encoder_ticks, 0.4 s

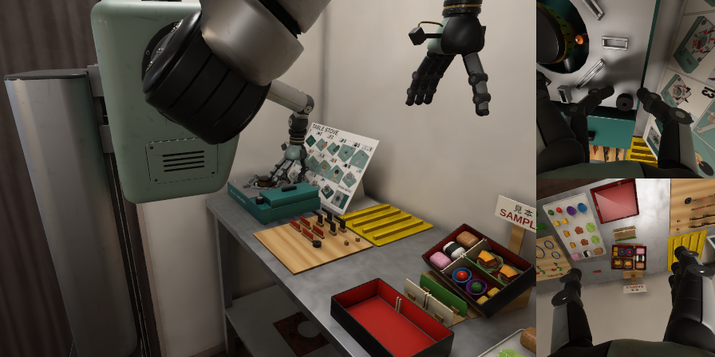R joints 140 13 -126 88 -71 49 67, 552 -102 1333, 0 0 -100, 0 100 0, 126, tips 0 -75 145, 23 74 147, 0 74 147, -23 74 147. L joints 83 47 -123 37 -66 27 -86, 545 599 938, -8 -1 -100, 99 14 -8, 32, tips 0 25 145, 23 -102 129, 0 -24 147, -23 -102 130. Torso joints 888. Base. Camera 8 -621 1432, 31 89 -34, 94 -34 -3
3641,2198,613,3048,1235,2604,2809,126,0,-75,145,23,74,147,0,74,147,-23,74,147,2988,2582,652,2467,1302,2350,1070,32,0,25,145,23,-102,129,0,-24,147,-23,-102,130,888,0,0,2048

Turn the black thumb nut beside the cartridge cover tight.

3641,2202,612,3049,1235,2603,2806,126,0,-75,145,23,74,147,0,74,147,-23,74,147,3010,2644,717,2625,1285,2243,1135,31,0,26,145,23,-102,129,0,-23,146,-23,-103,129,888,0,0,2048
